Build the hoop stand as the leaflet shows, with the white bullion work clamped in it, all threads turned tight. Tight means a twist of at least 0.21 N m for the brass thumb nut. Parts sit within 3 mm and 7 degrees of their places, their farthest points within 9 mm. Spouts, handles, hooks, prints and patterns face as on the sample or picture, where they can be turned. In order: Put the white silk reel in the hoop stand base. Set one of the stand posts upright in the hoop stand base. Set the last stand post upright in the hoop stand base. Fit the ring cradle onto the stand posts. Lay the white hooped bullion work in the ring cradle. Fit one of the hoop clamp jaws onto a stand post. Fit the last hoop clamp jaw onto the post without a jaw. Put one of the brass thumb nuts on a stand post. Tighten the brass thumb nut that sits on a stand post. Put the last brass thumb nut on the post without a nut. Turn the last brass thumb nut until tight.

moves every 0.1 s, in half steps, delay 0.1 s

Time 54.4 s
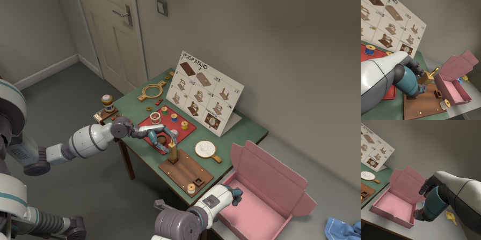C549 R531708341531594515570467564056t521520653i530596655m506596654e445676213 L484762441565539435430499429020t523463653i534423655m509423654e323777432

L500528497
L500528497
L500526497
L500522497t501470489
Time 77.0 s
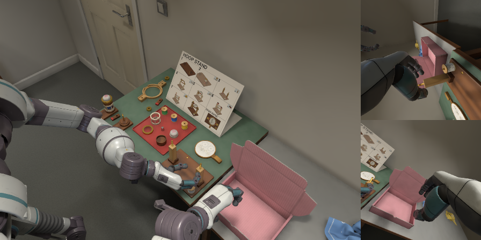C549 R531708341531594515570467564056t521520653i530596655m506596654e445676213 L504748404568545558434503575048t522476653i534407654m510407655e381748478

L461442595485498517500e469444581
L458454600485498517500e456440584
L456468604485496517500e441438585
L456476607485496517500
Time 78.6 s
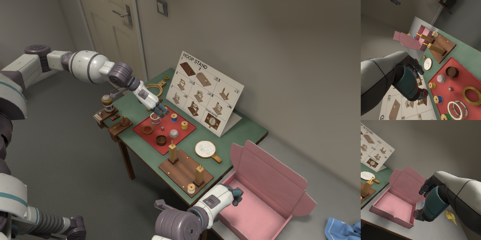C549 R531708341531594515570467564056t521520653i530596655m506596654e445676213 L469740483536587533429502571049t521477653i534407654m510407655e328695523

L456520604484498515500
L456524604485498517500
L456528604485498517500
L456530601485498517500
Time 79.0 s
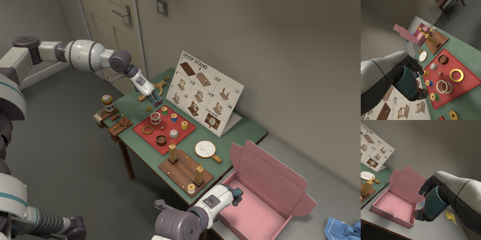C549 R531708341531594515570467564056t521520653i530596655m506596654e445676213 L459744504526594524428502570050t521477653i534407654m510407655e319685525

L456534601485498517500
L457536598485498517500e498494501
L458540600485498517500
L459542599485498517500
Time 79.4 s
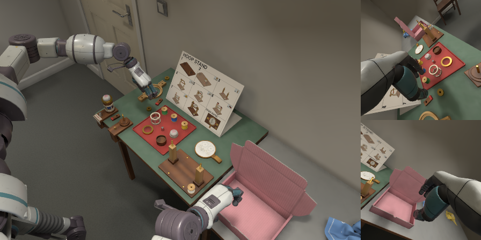C549 R531708341531594515570467564056t521520653i530596655m506596654e445676213 L450751523515598513428502569050t521477653i534407654m510407655e316682525

L460552593485498517500
L461556587485498517500
L467562575490498513500
L475560559493498508500
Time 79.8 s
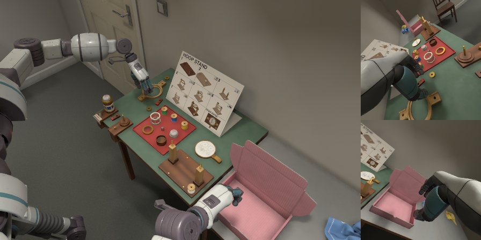C549 R531708341531594515570467564056t521520653i530596655m506596654e445676213 L441763543504600501427502568050t521477653i534407654m510407655e321689524

L485558537496498505500
L490548520
L498530507501500504500
hold
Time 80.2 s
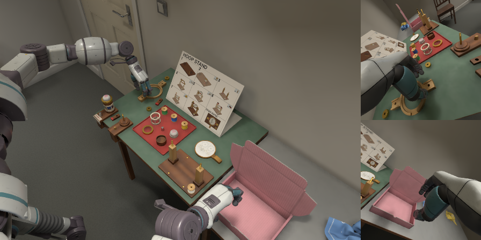C549 R531708341531594515570467564056t521520653i530596655m506596654e445676213 L439772549502600499426502567050t521477653i534407654m510407655e324693523

L500500500
hold
hold
L500502500
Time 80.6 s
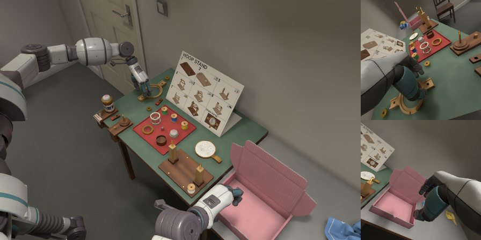C549 R531708341531594515570467564056t521520653i530596655m506596654e445676213 L439773549501600499426501567050t521477653i534407654m510407655e324694523

L499506498
L498510497
L496512495
L496512495
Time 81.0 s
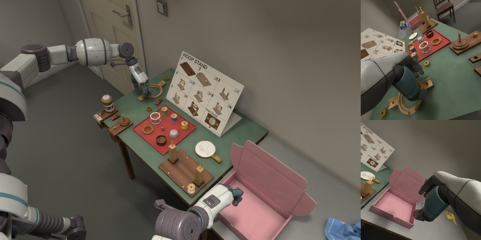C549 R531708341531594515570467564056t521520653i530596655m506596654e445676213 L438774548501600499426501567050t521477653i534407654m510407655e324694523

L496512495e497496500
L498512497e498496501
L498512497
L498514497
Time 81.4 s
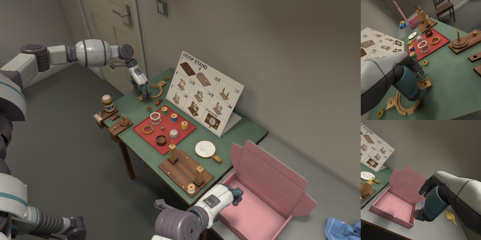C549 R531708341531594515570467564056t521520653i530596655m506596654e445676213 L438776548501600500426501567050t521477653i534407654m510407655e324694523

L499510498
L500510500
L499514498
L500514500502500499500
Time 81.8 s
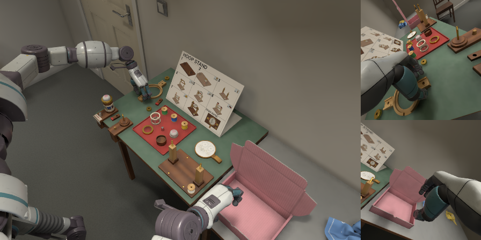C549 R531708341531594515570467564056t521520653i530596655m506596654e445676213 L438779547501600499426501567050t521477653i534407654m510407655e324695523

L500514500
L500512500
L499512498
L500512500
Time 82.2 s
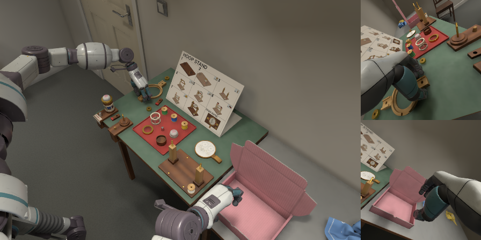C549 R531708341531594515570467564056t521520653i530596655m506596654e445676213 L437782547501600500426501567050t521477653i534407654m510407655e324696523

L500512500
L500512500
hold
L500500500t500496500i500503500m500504500
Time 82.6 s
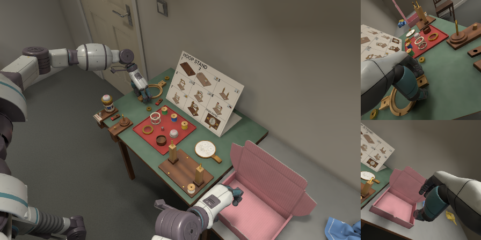C549 R531708341531594515570467564056t521520653i530596655m506596654e445676213 L438783547501600500426501567049t521477653i534407654m510407655e324697522

Lt500494500i500504500m500505500
Li500504500m500505500
Lt500495500i500504500m500505500
Lt500496500i500504500m500505500
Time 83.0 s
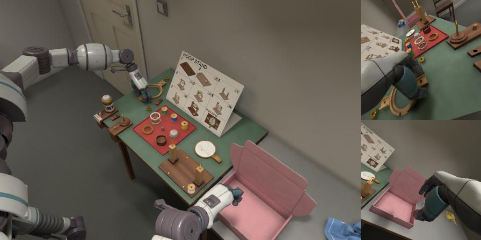C549 R531708341531594515570467564056t521520653i530596655m506596654e445676213 L437783547501600500426501567039t521472653i534412654m509413655e324697522

Lt500496500i500504500m500505500
Lt500496500i500504500m500505500
Lt500496500i500504500m500505500
Lt500501500i500504501m499500500
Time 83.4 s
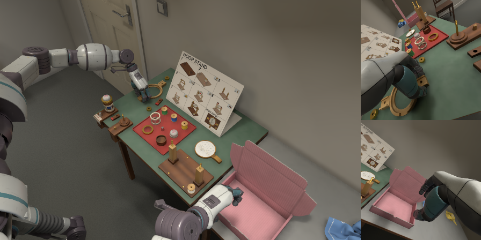C549 R531708341531594515570467564056t521520653i530596655m506596654e445676213 L438783547501600500426501567032t522469654i534417654m510418655e324697522

Li500504500
Lt500495499i499501500m500503499
Lt501481496i499505498m500509497
Lt503470492i498510497m499514495
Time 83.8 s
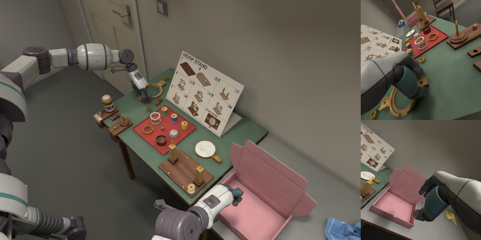C549 R531708341531594515570467564056t521520653i530596655m506596654e445676213 L438783547501600500426501567031t521470653i534418655m509418655e324697522

Lt503467489i498514495m499516493
L500500500t503469490
L500486500i498515495m499517493
L502466499500498500500t503469490m499517494
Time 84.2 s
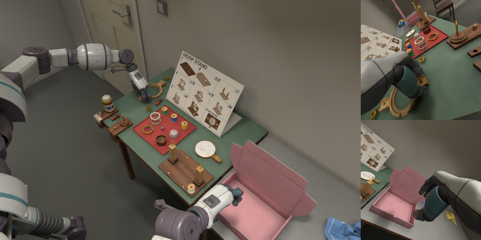C549 R531708341531594515570467564056t521520653i530596655m506596654e445676213 L437783547501600500426501567028t522467653i533418654m509419654e324697522

L508446487503496498500
L517436469505492496500
L526434448508484491500
L537434429510476487500
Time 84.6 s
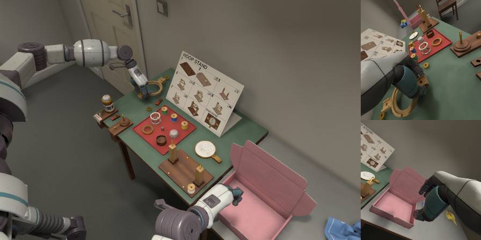C549 R531708341531594515570467564056t521520653i530596655m506596654e445676213 L440772544503600502423500564028t522467653i533419654m509419655e321692523

L543438417512472483500
L547444409513470480500
L548452408511470479500
L549456405507470477500
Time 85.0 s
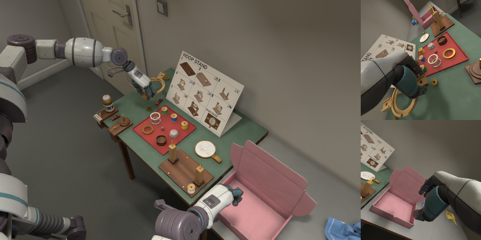C549 R531708341531594515570467564056t521520653i530596655m506596654e445676213 L448760528512598513412504548028t522467653i533419654m509419655e313682524

L548460408505472476500
L545464410503474475500
L546466412502476476500
L550466407499476476500e516544495
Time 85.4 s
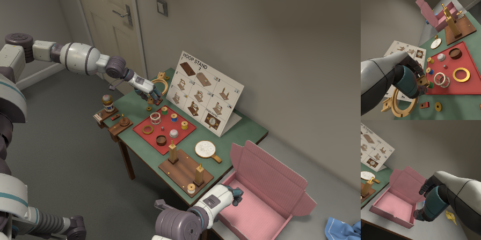C549 R531708341531594515570467564056t521520653i530596655m506596654e445676213 L458752510524595520406517531028t522467653i533419654m509419655e311681524

L555468403495474476500e528568491
L555470400490472477500
L555470403487472480500
L555468403485474484500
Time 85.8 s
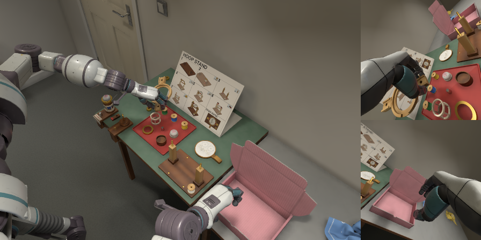C549 R531708341531594515570467564056t521520653i530596655m506596654e445676213 L469746490534592520406532512028t522467653i533419654m509419655e317693522

L556470405484474489500
L557474404482474493500
L558476401480472497500e612608445
L559476400480472503500t501469490i499514496m499517493
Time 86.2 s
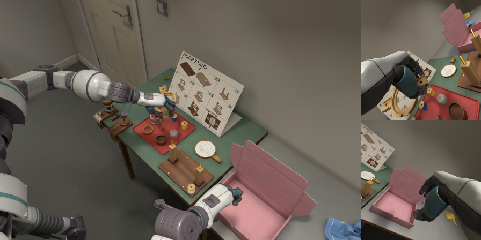C549 R531708341531594515570467564056t521520653i530596655m506596654e445676213 L480740471537592515408539490028t522467653i533419654m509419655e331717515

L561476398480472507500
L562478400481472512500
L562482400484472515500e663554416
L562482400486470518500e668534410
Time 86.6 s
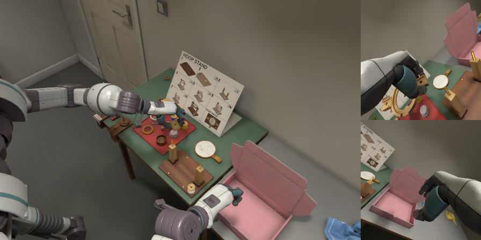C549 R531708341531594515570467564056t521520653i530596655m506596654e445676213 L491735451530595508411531467028t522467653i534419654m509419655e358735500

L564484399489470521500e669520402
L564486399491470524500e664506392
L562492397492470526500e656494388
L561494398497470525500e644482385
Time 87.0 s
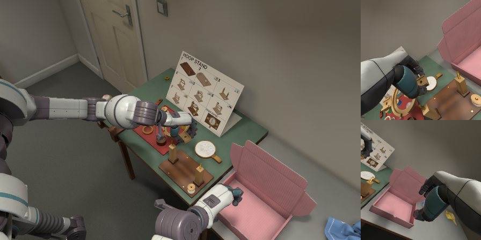C549 R531708341531594515570467564056t521520653i530596655m506596654e445676213 L504733429512599503418512444028t521467653i534419654m509419655e398740475

L555498408499472521500e620474396
L546502425499480516500e592448450
L535508441501488512500e574412509
L527514459502492509500e559408531
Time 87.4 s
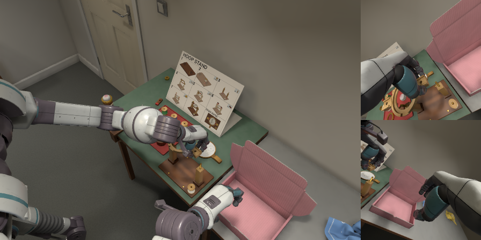C549 R531708341531594515570467564056t521520653i530596655m506596654e445676213 L513733413501600503426502433028t521467653i534419654m509419655e415735462

L521522469499494506500e540440513
L515526476498496504500
L508516487
hold
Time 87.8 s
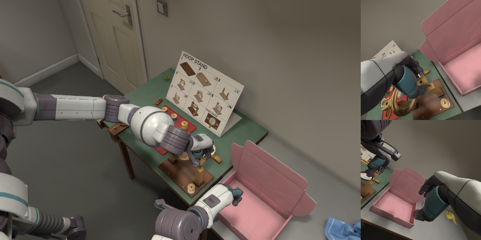C549 R531708341531594515570467564056t521520653i530596655m506596654e445676213 L516737407497600503429500430028t521467653i534419654m509419655e424722464

hold
hold
hold
hold
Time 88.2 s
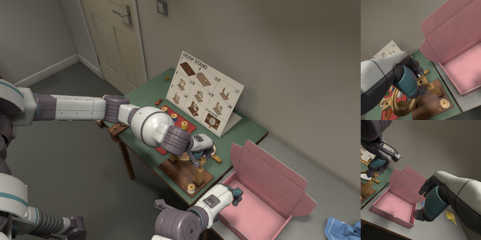C549 R531708341531594515570467564056t521520653i530596655m506596654e445676213 L516737407497600503429500430028t521467653i534419654m509419655e424723464

hold
L502504499501500502500
L503508500
L503510500503498500500
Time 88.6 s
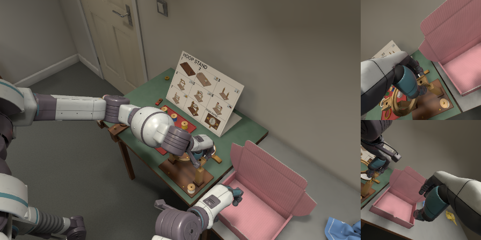C549 R531708341531594515570467564056t521520653i530596655m506596654e445676213 L517738407496600503429500430028t521467653i534419654m509419655e424723464

L503510500
L502510499500500500500
L500512500499500498500
L498512501498500497500
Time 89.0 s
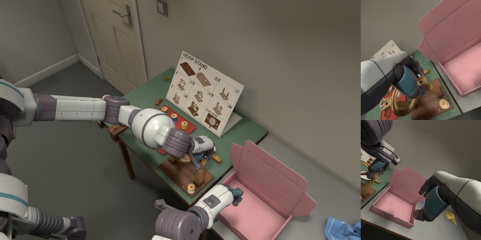C549 R531708341531594515570467564056t521520653i530596655m506596654e445676213 L517740407496600504429500429028t521467653i534419654m509419655e424723463

L498512501
L498512501
L500512500
L500512500
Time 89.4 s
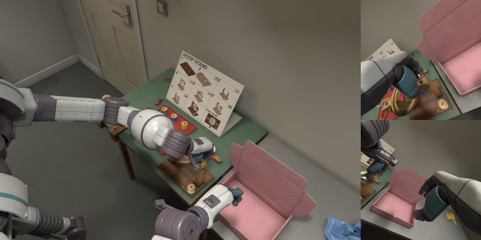C549 R531708341531594515570467564056t521520653i530596655m506596654e445676213 L517742407498600503429500429028t521467653i534419654m509419655e422725464

L500510500t503469490m499518492
L498510501
L500510500
L500512500
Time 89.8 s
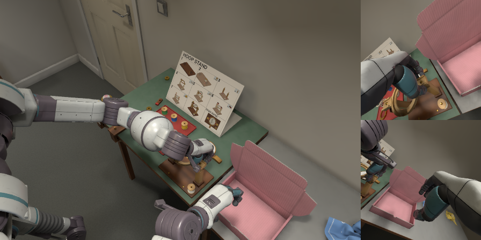C549 R531708341531594515570467564056t521520653i530596655m506596654e445676213 L517744407498600503429500429028t522467653i534419654m510419655e421726464

L499512498
L499512498
L500510500
L500510500
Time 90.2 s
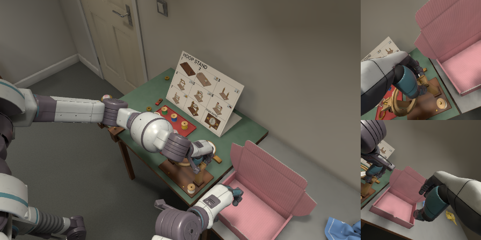C549 R531708341531594515570467564056t521520653i530596655m506596654e445676213 L517747407498600503429500429028t522467653i534419654m510419655e421727464

L498510501
L498512501
L500512500
L500510500e496498505
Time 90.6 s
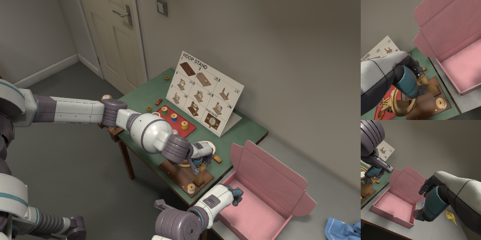C549 R531708341531594515570467564056t521520653i530596655m506596654e445676213 L517749407498600503429500429028t522467653i534419654m510419655e419729463

L500508500
hold
hold
hold
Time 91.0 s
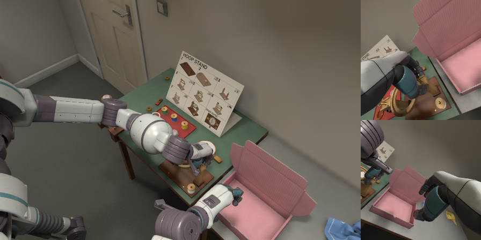C549 R531708341531594515570467564056t521520653i530596655m506596654e445676213 L517750407498600503429501429028t522467653i534419654m510419655e419728464

Lt502476493i499510497m498514494
Lt501492498i500503499m499505498
Lt500501500i500499500m501500500
Lm501499500
Li500499500
Lt500501500i500499500m500499500
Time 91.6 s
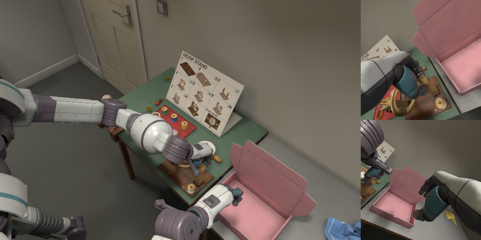C549 R531708341531594515570467564056t521520653i530596655m506596654e445676213 L517750407498600503429500429032t522469653i534417654m510417655e419728464

Lt500502500i500497500m500498500
Lt500506499i500493500m500492499
Lt500508500i500491500m499490499
Lt500505500i500494500m499493499
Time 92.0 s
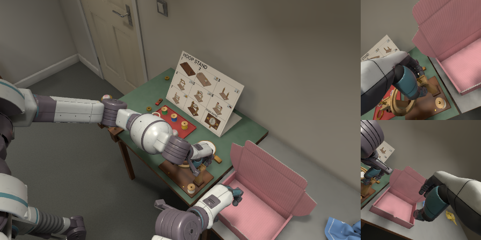C549 R531708341531594515570467564056t521520653i530596655m506596654e445676213 L517750407498600503429500429040t522473653i534412654m510412655e419728464

Lm499497500
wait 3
Le503488510
Le509466526
Le516446538
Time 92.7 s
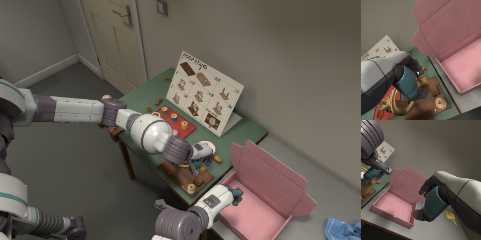C549 R531708341531594515570467564056t521520653i530596655m506596654e445676213 L517750407498600503429500429048t521477653i534408654m509407654e420727464

Le517438539
Le518436537
Le518434534
Le517432529
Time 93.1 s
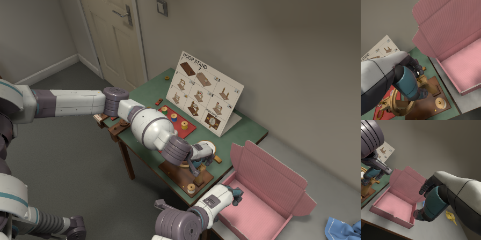C549 R531708341531594515570467564056t521520653i530596655m506596654e445676213 L517750407498600503429501429048t522477653i534408654m509407654e424713473

Le516432528
Le517428525
L500500500e516436521
L501500502e512448516
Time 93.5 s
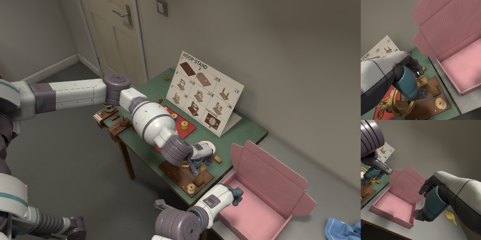C549 R531708341531594515570467564056t521520653i530596655m506596654e445676213 L517751407498600503429501430048t522477653i534408654m509407654e427701477

hold
hold
hold
hold
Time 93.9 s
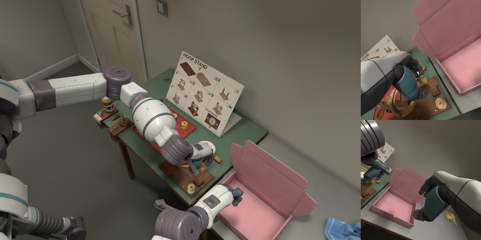C549 R531708341531594515570467564056t521520653i530596655m506596654e445676213 L517750407498600503429500429048t522477653i534408654m509407654e428697478

L500482500
L500464500
L502442503499500498500
L506440511499502498500t500497500i500501500m500501500e501468512
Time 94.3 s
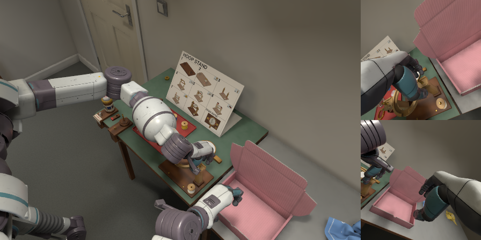C549 R531708341531594515570467564056t521520653i530596655m506596654e445676213 L517746407498600503429500430048t522477653i534408654m509407654e429695479

L522458536498502491500t500495500i500504500m500505500e489472526
L539490561499502486500t500495500
L547530578499502486500t500499500i499500500m501500500
L551548580499504486500t500494499i499502500m500502500
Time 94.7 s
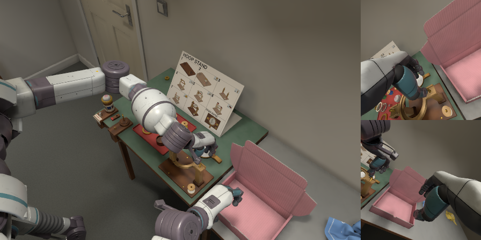C549 R531708341531594515570467564056t521520653i530596655m506596654e445676213 L522740415504600502428505430040t522472653i534411654m509412654e425692484

L550564575t500499500i500501500m500501500e468520524
L546572570499504496500t500498500i500501500e477520515
L543576563498504501500t500494499i500503500m500504499e486520505
L538584557499504506500t499500500i500499500m500501500e495526496
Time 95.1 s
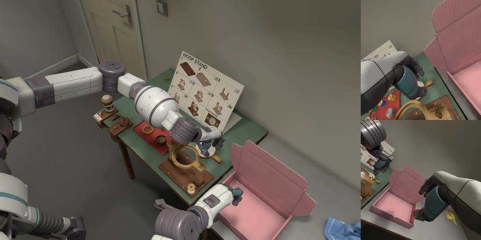C549 R531708341531594515570467564056t521520653i530596655m506596654e445676213 L531750428509600501427507432037t522470653i534412654m509412654e421695487

L532580546498502507500t500502500i500501500e502524489
L527574535498502507500m500498501e502522486
L517564522498502507500e502520486
L507552512
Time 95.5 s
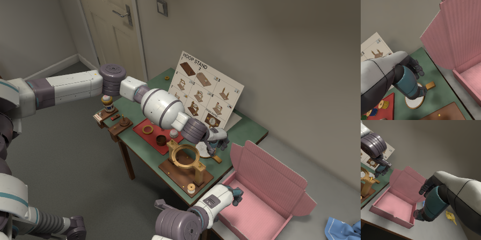C549 R531708341531594515570467564056t521520653i530596655m506596654e445676213 L538765438503600500426502433036t521470653i534413654m509413654e421699486

L502530503
hold
hold
hold
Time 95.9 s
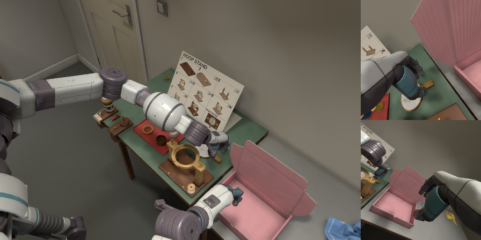C549 R531708341531594515570467564056t521520653i530596655m506596654e445676213 L539772439502600499425501434037t522471653i533413654m509413655e421702484

hold
L500504500
L502508499
L502512496
L504512495
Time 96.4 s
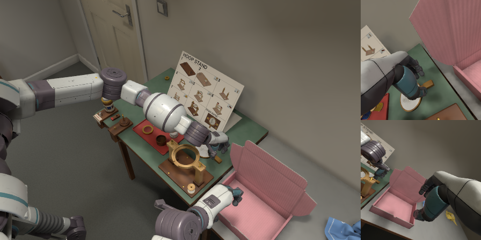C549 R531708341531594515570467564056t521520653i530596655m506596654e445676213 L539773439502600499425501434037t522471653i533413654m509413655e421702484

L504512495
L503510498
L503510498
L503512498500502500500
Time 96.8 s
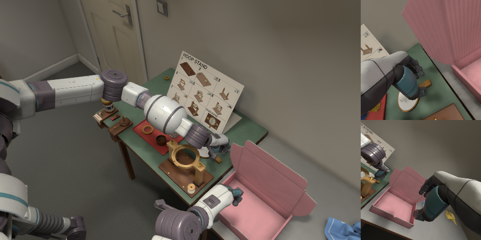C549 R531708341531594515570467564056t521520653i530596655m506596654e445676213 L540775438502600499425501434037t522471653i533413654m509413655e422703482

L502512496
L503512498
L503510498
L502512499
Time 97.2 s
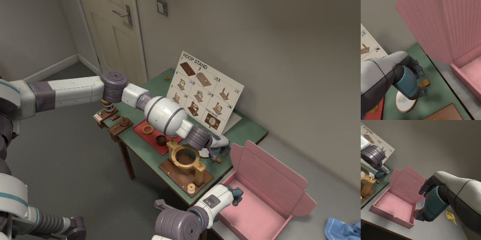C549 R531708341531594515570467564056t521520653i530596655m506596654e445676213 L541778438502600499425501434037t522471653i533413654m509413655e422705481

L499512498
L500512500
L500512500
L500514500e503500498
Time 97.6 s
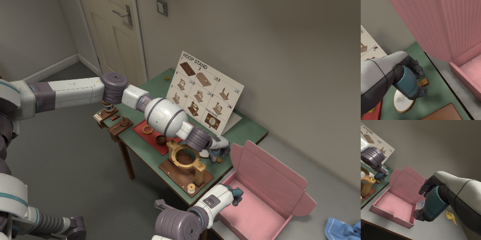C549 R531708341531594515570467564056t521520653i530596655m506596654e445676213 L541780437502600499424501435037t522471653i533413654m509413655e422706481

L500514500
L500512500
L500512500
L500512500
